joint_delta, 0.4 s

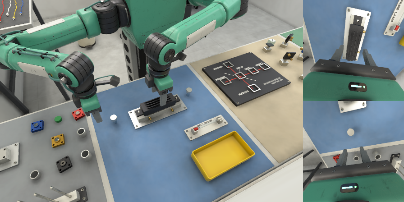R joints 88 87 -76 118 96 -100 -49, 435 -482 96, 0 1 -100, 99 -17 0, 41. L joints 106 -18 -95 67 -72 87 -16, 494 -257 103, -1 1 -100, 99 -17 -1, 63. Torso joints 523. Base. Camera 832 -506 606, -52 33 -79, 55 83 -1

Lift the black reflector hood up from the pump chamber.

L472499475516477468512495 B500500500
